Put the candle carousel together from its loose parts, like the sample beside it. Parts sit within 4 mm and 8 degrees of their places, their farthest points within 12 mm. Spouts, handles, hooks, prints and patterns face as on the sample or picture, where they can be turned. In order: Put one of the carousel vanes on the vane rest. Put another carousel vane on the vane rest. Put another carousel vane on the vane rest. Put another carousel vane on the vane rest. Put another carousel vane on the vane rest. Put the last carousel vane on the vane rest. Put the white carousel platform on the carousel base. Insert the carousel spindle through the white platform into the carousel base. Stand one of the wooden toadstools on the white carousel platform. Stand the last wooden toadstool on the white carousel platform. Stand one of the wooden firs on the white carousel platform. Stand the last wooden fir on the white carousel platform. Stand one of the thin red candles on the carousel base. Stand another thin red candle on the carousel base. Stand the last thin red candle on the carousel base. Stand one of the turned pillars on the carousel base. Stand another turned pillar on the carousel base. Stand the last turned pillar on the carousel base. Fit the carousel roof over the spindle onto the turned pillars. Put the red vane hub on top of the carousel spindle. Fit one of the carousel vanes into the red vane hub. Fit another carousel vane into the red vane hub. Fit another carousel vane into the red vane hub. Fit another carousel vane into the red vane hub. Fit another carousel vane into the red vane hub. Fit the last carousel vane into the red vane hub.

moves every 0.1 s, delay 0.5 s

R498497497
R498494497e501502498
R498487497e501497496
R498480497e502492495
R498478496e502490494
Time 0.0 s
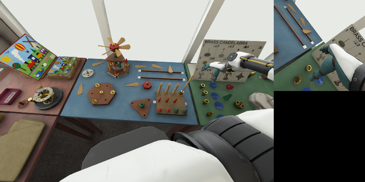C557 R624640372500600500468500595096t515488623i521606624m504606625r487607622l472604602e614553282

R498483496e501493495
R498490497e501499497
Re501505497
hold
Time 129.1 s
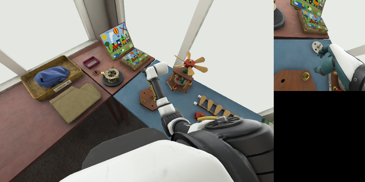C556 R529658386500600500496500600040t515519624i523574625m506574625r490540567l479539560e541625284

R500499498
hold
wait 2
B502502499
B508509496
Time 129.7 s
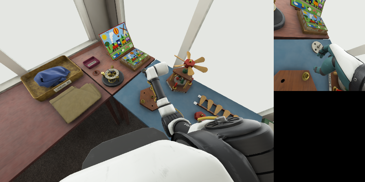C556 R529658386500600500496500600040t515519624i523574625m506574625r490540567l479539560e541625284

B518519491
B528530487
B535538484
B539541482
B539541482
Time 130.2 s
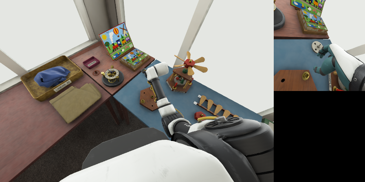C556 R529658386500600500496500600040t515519624i523574625m506574625r490540567l479539560e541625284

B534536484
B527528487
B517517492
hold
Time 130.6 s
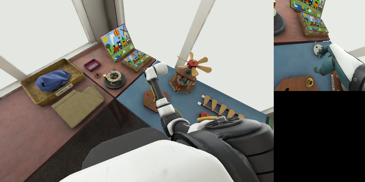C556 R528658386500600500496500600040t515519624i523574625m506574625r490540567l479539560e536625285

hold
hold
hold
hold
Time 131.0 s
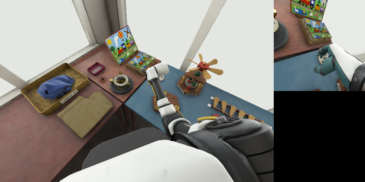C557 R531659385500600500496500600040t515519624i523574625m506574625r490540567l479539560e544625283

hold
hold
hold
hold
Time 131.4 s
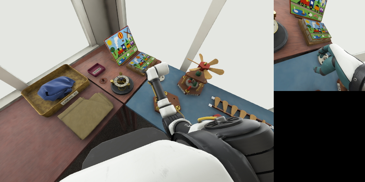C556 R530658386500600500496500600040t515519624i523574625m506574625r490540567l479539560e542625283

hold
R509498509500497500500
R518499521500494500500
R526502529500493500500
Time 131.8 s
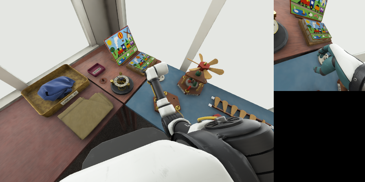C556 R529659386500600500496500600040t515519624i523574625m506574625r490540567l479539560e541625283

R529508531500492500500
R528511528500492500500
R524511523500493500500
R517509515501496500500
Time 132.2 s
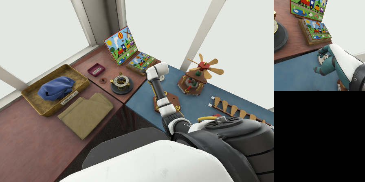C556 R531659387500600500494500600040t515519624i523574625m506574625r490540567l479539560e543625285

R512507510501497500500
R507505505501498500500
R505503503
hold
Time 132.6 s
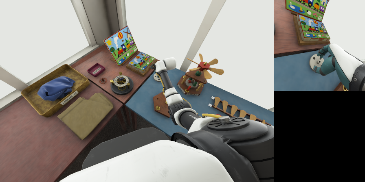C556 R544663401500600499482501598040t515519624i523574625m506574625r490540567l479539560e550615299

hold
R499498499
hold
hold
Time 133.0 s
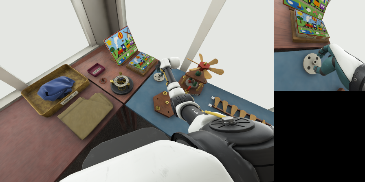C556 R549667406500600500477500597040t515519624i523574625m506574625r490540567l479539560e551612303

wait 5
R499507499500499500500
R498516499
R498519499
R499515499
R499508498
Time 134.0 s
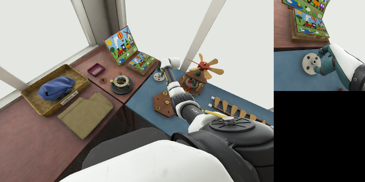C556 R549667406500600500478500597040t515519624i523574625m506574625r490540567l479539560e551612303

hold
hold
Rt500505500i500496500m500495500
R500498499
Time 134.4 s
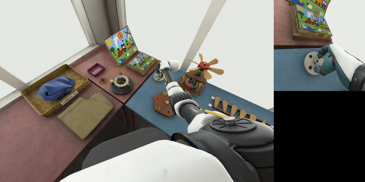C556 R549674406500600500477500597040t515519624i523574625m506574625r490540567l479539560e550611304

Ri500496500m500495500
Rt500504500i500496500m500495500
Rt500504500i500496500m500495500
Ri500496500m500495500
Rt500504500i500496500m500495500
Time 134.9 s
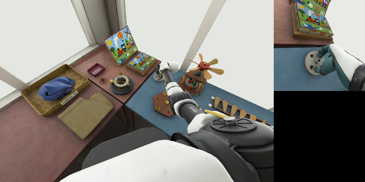C556 R549676406500600500477500597038t515520624i523573625m506573625r490540567l479539560e549611305

Rt499504500i500496500m500495500
Rt499504500i500496500m500495500
Rt500504500i500496500m500495500
Rt500499500i500496500m500500499
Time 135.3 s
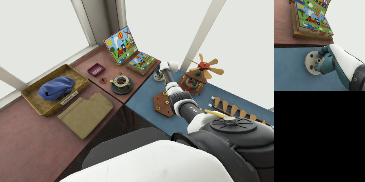C556 R549676406500600500477500597026t515526624i523568625m506566625r490540567l479539560e549611305

Ri500496500m500501499
Rt500503499i500501500m500498499
Rt501511498i500499499m500495499r500500499l500500499
Rt501516496i499496498m499493498r500500497l501500497
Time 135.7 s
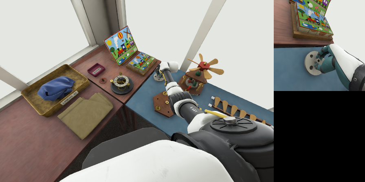C556 R549676406500600500477500597016t515530625i523562625m507560626r490540567l479539560e549611305

Rt501514496
R499497498i499494498m499492497r500500497l501500497
R499491499r500500497l501500497
R500484499r500500497
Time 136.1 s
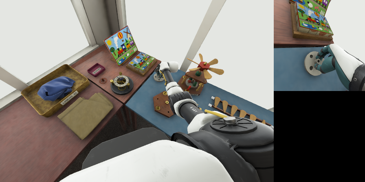C556 R549676406500600500477500597015t515530624i524561625m507560625r490540566l479539560e549611305

R500480499r500500497l500500498
R499481498t500513496i499494498r500500497l500500498
R499486499t501515495i499493498m500491496l500500498
Rt501516495i499492498r500501497l500501498
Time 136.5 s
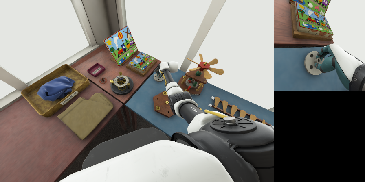C556 R549675406500600500477500597013t515532624i523561625m506559625r490540563l479539557e549611305

Rm500490496
Rl500501499
R499497496r499501499l500501499
R500491484501496499500
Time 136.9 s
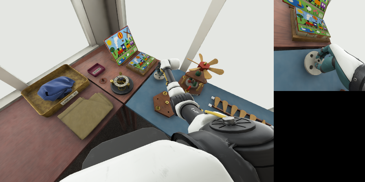C556 R549668406500600500477500597013t515532624i524560625m506559625r491540559l479539554e551612303

R502485470502491499500
R504484458502488500500r500502499l500501499
R504486450502486501500
R504489447502485501500
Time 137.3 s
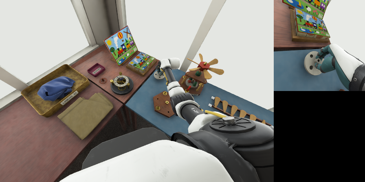C556 R549668406500600500477500597012t515532624i524560625m506559626r491541557l479540552e551612303

R505491447501485501500
R505493447500485500500
R504495447500485500500
R504497447500484500500
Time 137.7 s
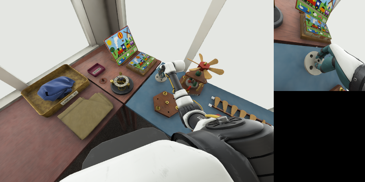C556 R550663393500600503464498593012t515532624i524560625m506559626r490542556l478542551e561618292

R504499447499484500500
R503501451499485500500
R503504456498487500500
R502505466498490500500
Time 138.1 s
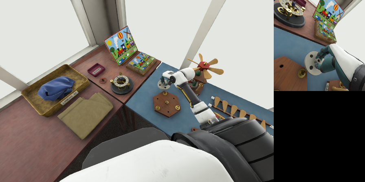C556 R552660371500600505445496583012t515532624i524560625m506559626r490543556l478542551e581616273

R501505476499493500500
R500503485499496500500
R500502490499497500500
hold
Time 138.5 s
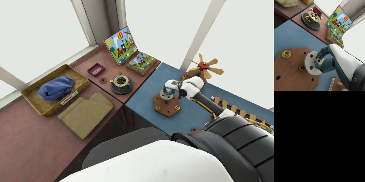C556 R553660350499600505428496569012t515532624i524560625m506559626r490543556l478542551e603600261

hold
R499499500
Rm499490495
hold
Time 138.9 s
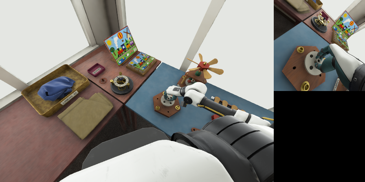C556 R554663340499600503422497562012t515532624i524560625m506559626r490543556l478542551e611588259

hold
hold
hold
R498499502
hold
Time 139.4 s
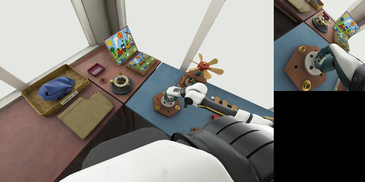C556 R554663339499600503421497561012t515532624i524560625m506559625r490543556l478542551e611587259

hold
R499499500
hold
hold
R499499500500495500500
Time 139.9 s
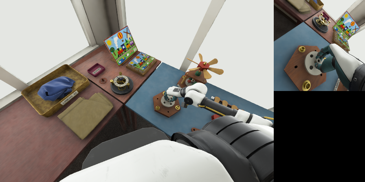C556 R554663339499600503421497561012t515532624i524560625m506558625r490543556l478542551e611588259

R499499500500490500500
R499499501499487499500
R499499501499485499500
R498498500499484500500
R498498500499483500500
R499498500499483500500
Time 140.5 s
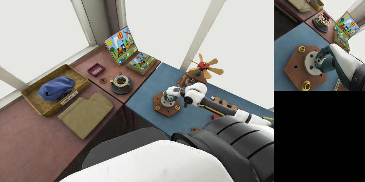C556 R554663339499600503419497559012t515532624i524560625m506558625r490543556l478542551e611588259

R499499500499484501500t500516495i498492497m500490495
R499499500500487500500
R498498500500491500500
hold
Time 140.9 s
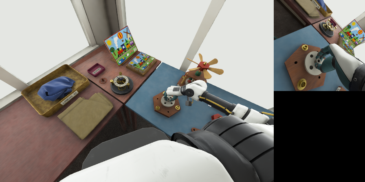C556 R554663339499600501407498538012t515532624i524560625m506558625r490543556l478542551e609589264

hold
hold
R499504500501499499500t500514496i499494498m500491495
R498509500501498499500t499511497i499496498m500492496
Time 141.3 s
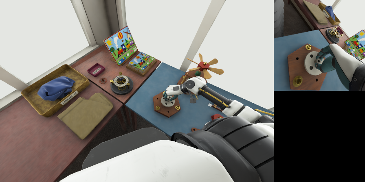C556 R554664339498600501402498519012t515532624i523559625m506558625r490543556l478542551e607592266

R497509500501498499500t499509498i499497499m500494497
R498506500t500508498m499495498
R499503500t500508498i500498500l500500501
Rt500507498m500496498r500500501
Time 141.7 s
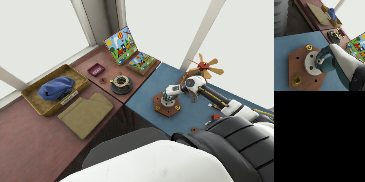C556 R554664339498600501401498515013t515531624i523559625m506558625r490543556l478542551e606594267

Ri500499499l501499502
Rt500506498r500499502
Rt500504499i500499500m500497499
Rt500501500m500499500r500500499l500501500
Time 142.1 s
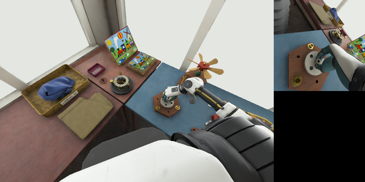C556 R554667340499600502401499513014t515531625i523560625m506559625r490543556l478542551e603599266

Rt500499500i500501500m500501500l499501499
Rt500497500i500503500m500503500
Rt500495500i500505500m500505500
Rt500488500i500513500m500515500r500498503l501498502
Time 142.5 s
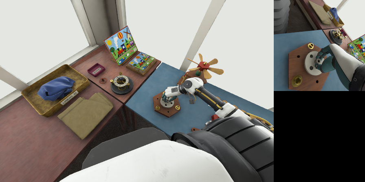C556 R554667340499600502401499513014t515531624i523560625m507559625r490543557l479541552e603599266

Rt500491500m499513500r500498507l500499503
Rt500495500m499508500l501498505
hold
Rr500500502l500500503
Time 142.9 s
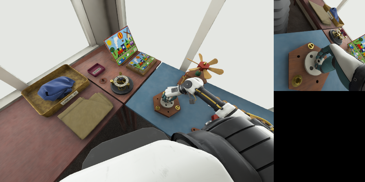C556 R554668340499600502401499513017t515529625i524561625m507561625r490542557l478542552e603599266

R499497500r500500502l500500502
R499488500r500500502
R499480500r500500502l501500501
R499478500l501500501
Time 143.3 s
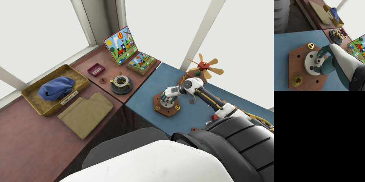C556 R554668339499600502401499513041t514519625i524574625m506574625r490540563l478540556e603599266

R499481500
R498488500l500499501
hold
hold
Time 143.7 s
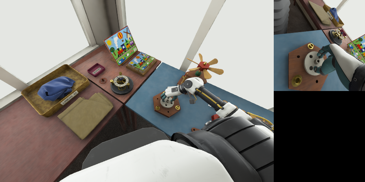C556 R554665340499600502401499513041t514519625i524574625m506574625r490540565l478540558e606594267

hold
R500488500t501506500i500496500m500495500
R500477500
R500474500t500506500i500496500m500495500
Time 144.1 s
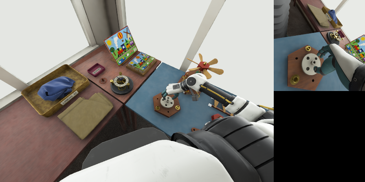C556 R554658340499600502401499513041t514519625i524574625m506574625r490540566l479539559e609588269

R498479500t500504500i500496500m500496500
R498487500i500496500
Rt500503499i500499500
Rt500505499i500499500m500498499r500500498l501501498
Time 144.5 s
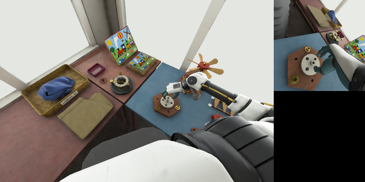C556 R554655340499600502401499513036t515522625i524572625m506572625r490540566l478539560e610585270

Rt499500500i500499500m500499500r499500500l501500500
Rt500499500 B500500499
Rr500500501l500500501 B495502492
B487507480
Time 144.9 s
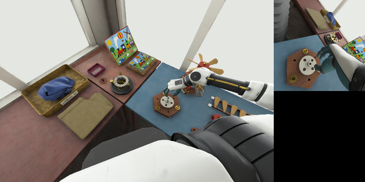C556 R554648339499600502401499513025t515527625i524567625m506567625r490540566l478539560e615566276

B478512465
B471516451
B464520440
B459523432
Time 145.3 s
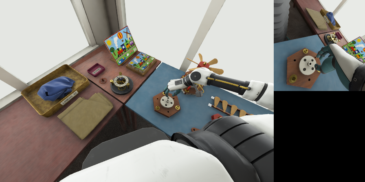C556 R554649339499600502401499513023t515528624i524567625m506566625r490540566l479539559e615566277

B456525427
B456525426
B457524428
B461522433
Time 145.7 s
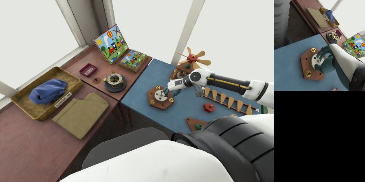C557 R553649338499600501401499512024t515528624i524566625m506566625r490540566l479539560e614565280

B465520441
B471516452
B479511466
B488507479
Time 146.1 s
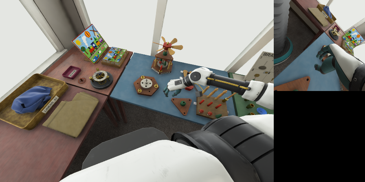C556 R553648340499600502401499513024t515528624i524566625m506566625r490540566l479539560e613566283

hold
hold
hold
hold
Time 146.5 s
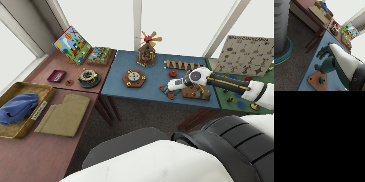C556 R554648340499600502401499513024t515528624i524566625m506566625r490540566l479539560e614567281

hold
hold
hold
hold
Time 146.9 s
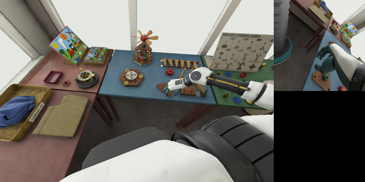C556 R554649340499600502401499513024t515528624i524566625m506566625r490540566l479539560e615567276

hold
R507493514498507499500
R516486528496514498500
R525483536495520498500
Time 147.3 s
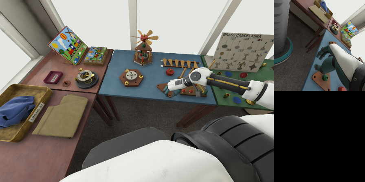C556 R554648339499600502401499513024t515528624i524566625m506566625r490540566l479539560e615566277

R531482538495524497500
R534482537496525496500
R536482536498526496500
R538482535499526496500
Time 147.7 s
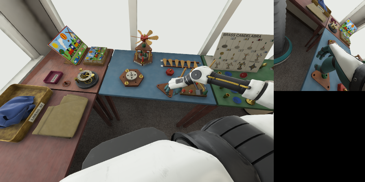C556 R556647343500600500402500519024t515528624i524566625m506566625r490540566l479539560e615566277

R539482533500526496500
R540481531501527497500
R541480528501527497500
R542479527502528498500
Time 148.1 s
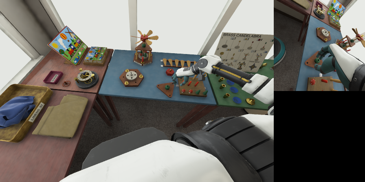C556 R570640359503600492415506552024t515528624i524566625m506566625r490540566l479539560e614568278

R542479525503528498500
R544479524504528498500
R545479523505529498500
R544480521506529498500
